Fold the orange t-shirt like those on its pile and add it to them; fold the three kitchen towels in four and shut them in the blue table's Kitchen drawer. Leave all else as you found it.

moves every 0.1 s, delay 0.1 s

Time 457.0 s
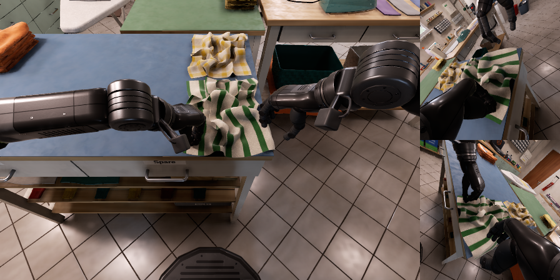C555 R538594324500600500430500571043t514518624i521576625m504576625r487577622l472579609e625548270 L488609325501600501429502429000t515456625i522449626m504451625r487453622l472451610e392561293 E500549

hold
Li498511496
hold
Lt502484494m500504498
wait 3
R499497500 L499496500
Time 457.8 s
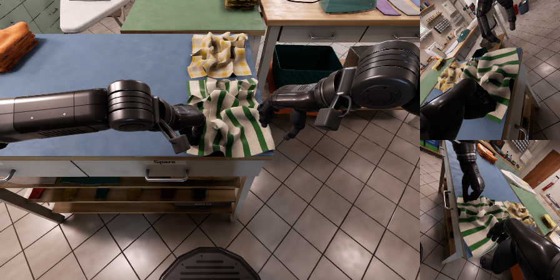C555 R538594324500600500430500571043t514518624i521576625m504576625r487577622l472579609e625548270 L488609325501600501429502429000t514455625i521448626m504453625r487453622l472451610e392561293 E500549

R499495501 L498490501
R498493502 L497486503
R497493501 L496486503t502484495
R496495501 L495489502
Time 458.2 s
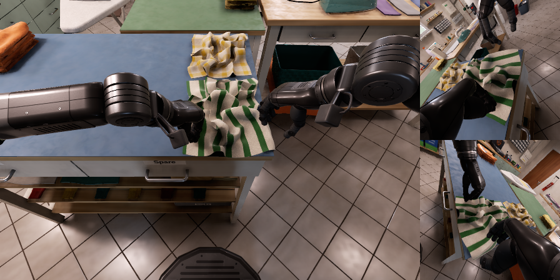C555 R538592324500600500430500571043t514518624i521576625m504576625r487577622l472579609e625547271 L487605326501600501429502429000t514455625i521448626m504452625r487453622l472451610e391559292 E500549

R496496501 L495492501t501499500i500504499m500498501r500498500l500499500
R496498501 L493496501t501502499i500501499m500497500r500496500l500496500
R496498501 L492498502
R495499501 L490499502i499502499
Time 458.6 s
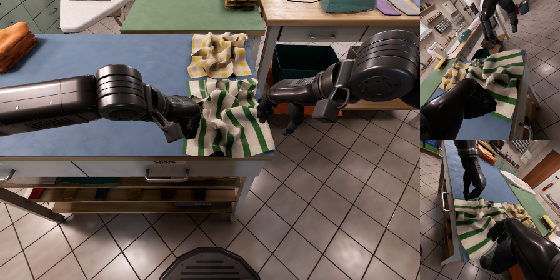C555 R536591325500600500430500571043t514518624i521576625m504576625r487577622l472579609e624547272 L485603327501600501429502429000t515456625i522447626m504451625r487450622l472448609e389558291 E500549

R494499502 L488499501t501496498i499505498m501500500
R492499502 L486499501i499505499m500501500
R492499502e495496508 L484499502m500501500e489495490
R491499502 L482499503i499504499
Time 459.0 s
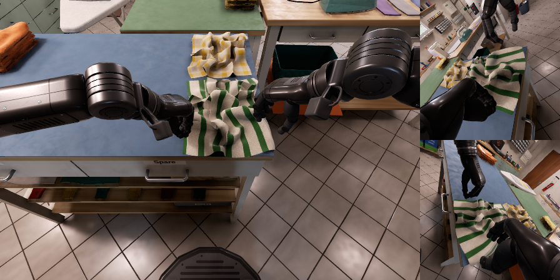C555 R534591326500600500430500571043t514518624i521576625m504576625r487577622l472579609e622546275 L480603328501600501429502429000t515457624i521448626m504450625r487449622l472447610e386557287 E500549

R490499502 L480499503t501497499i499503499
R489499502 L478499503t500498499i500502499
R489499502 L476499503
R488499503 L474499504
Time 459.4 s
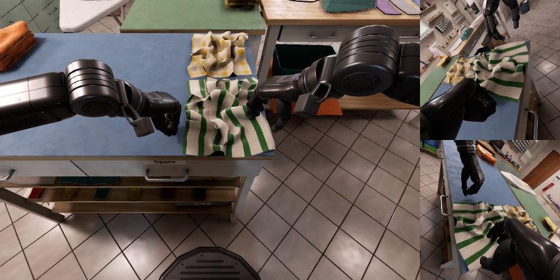C555 R530591327500600500430500571043t514518624i521576625m504576625r487577622l472579609e619545279 L471603329501600501429502429000t514459624i521450625m504451625r487449622l472447610e380556282 E500549

R487499503 L473499504m500499500
R486499503 L472499504i500499500
R486499502 L471499504t501497499
R485499502 L469499504t501496499
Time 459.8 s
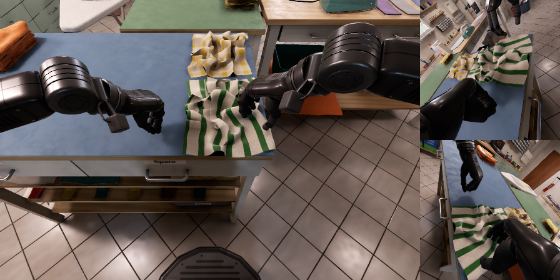C555 R525591329500600500430500571043t514518624i521576625m504576625r487577622l472579609e616545283 L461603331501600501429502429000t514459624i521451625m504450625r487449622l472447610e375556274 E500549

R486499502 L469499503
R490499502 L479499501
L491499500
Lt501497499
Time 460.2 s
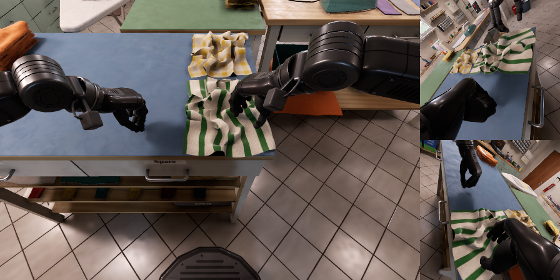C555 R521591330500600500430500571043t514518624i521576625m504576625r487577622l472579609e613545287 L452603332502600502429502429000t514459625i521451625m504450625r487449622l472447610e371556268 E500549

Li501498500
hold
hold
hold
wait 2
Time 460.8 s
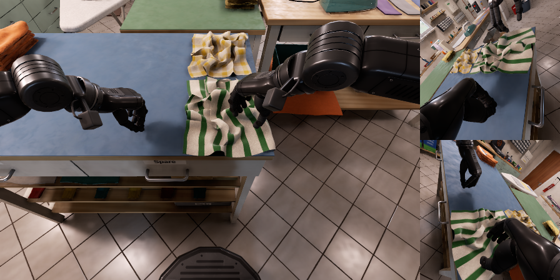C555 R521591330500600500430500571043t514518624i521576625m504576625r487577622l472579609e613545286 L452603332501600501429502429000t514459624i522451625m504450625r487449622l472447610e371556268 E500549

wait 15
Lt500497498i500497500
hold
Lm500501500
Lt501496499i501498500 B499500500
B492501500
B477502500
B461503500
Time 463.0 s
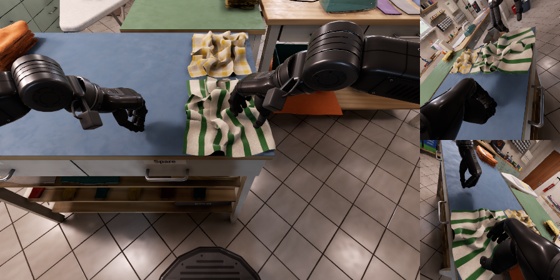C555 R521591329500600500430500571043t514518624i521576625m504576625r487577622l472579609e612545283 L452603332501600501429502429000t514459624i522451625m504450625r487449622l472447610e371556265 E500549

Li500498500 B450504499
B448505499
B455504500
B471503500
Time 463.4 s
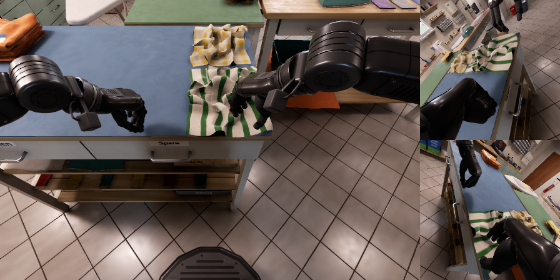C555 R521590330500600501430499571043t514518624i521576625m504576625r487577622l472579609e613545286 L452602332501600502429502429000t514459624i522451625m504450625r487449622l472447610e371556267 E500549

B488501500
hold
hold
hold
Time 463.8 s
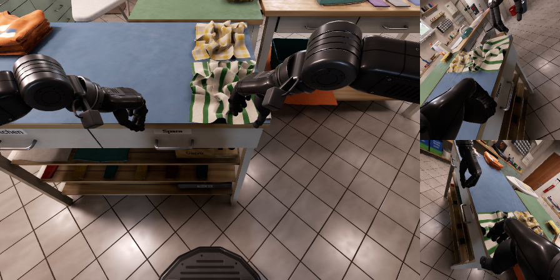C555 R521591330500600500430500571043t514518624i521576625m504576625r487577622l472579609e613545287 L452603333501600501429502429000t514459624i522451625m504450625r487449622l472447610e371556269 E500549

hold
hold
hold
hold
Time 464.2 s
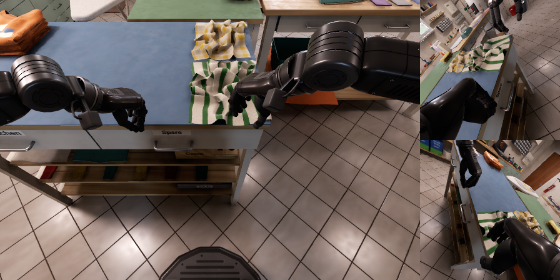C555 R521590330500600500430500571043t514518624i521576625m504576625r487577622l472579609e613545287 L452603332501600502429502429000t514459624i522451625m504450625r487449622l472447610e371556268 E500549

hold
hold
hold
hold
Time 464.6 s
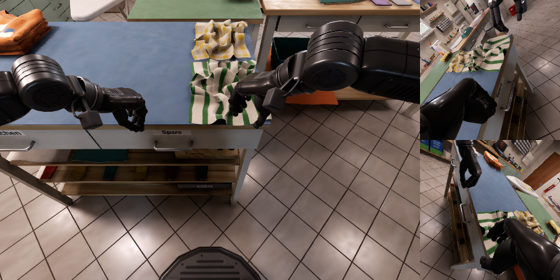C555 R521591330500600500430500571043t514518624i521576625m504576625r487577622l472579609e613545286 L452603332501600501429502429000t514459624i522451625m504450625r487449622l472447610e371556268 E500549

hold
hold
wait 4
R505498503503503502500t501501500r500499500l500499500 L508498501503496498500i501498500
R509498506505506503500 L517498503507493496500t500497499i501497501m500500499
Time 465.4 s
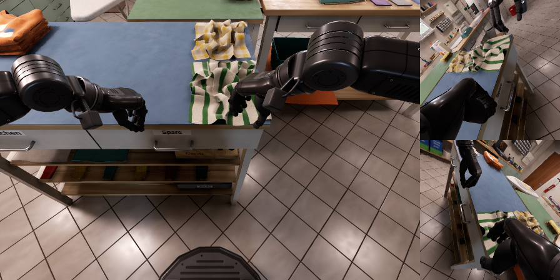C555 R521591330500600500430500571043t514518624i521576625m504576625r487577622l472579609e613545286 L452603332501600502429502429000t514459624i522451625m504450625r487449622l472447610e371556268 E500549

R512498508507508504500t501505500i500497500m500498500 L523498504509491495500t500503499i501491502m500496500r500496500l500496500
R512498509507508504500t500502500i500498500r500498500l501498500 L523497504509491495500t500503500i501493501r500497500l500497500
R511498509507508505500t500504500i500498500 L522497504509491495500t500510500i500489500m500492500r500492500l500492500
R511498509507508505500t499500500m500498500r500498500 L522497504509490495500t500504500i500493500m500496500r500497500l500497500
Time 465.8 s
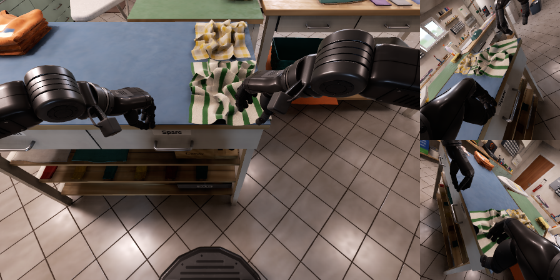C555 R525590334495599509438489578038t515521624i521574625m504574625r487575622l472577609e617547282 L460602335507599513439514422000t514462623i522447626m504447625r487446622l472444609e373559272 E500549

R511497508507508504500t500504500i500498500l500499500 L522498504509490495500t501507500i499489500m500492500r500493500l500494500
R510497508507508504500t500499500i499500500m501500500r500498500l500498500 L522497504509491495500t501502501i499496500m500496501r500497500
R510498509507508504500t500504500i500497500m500499500 L522498504509491495500t501505501i499495500m500494501r500494500l500494500
R510498509507507504500t500499500i500499500l500498500 L522498504509491495500i500499499m500497500
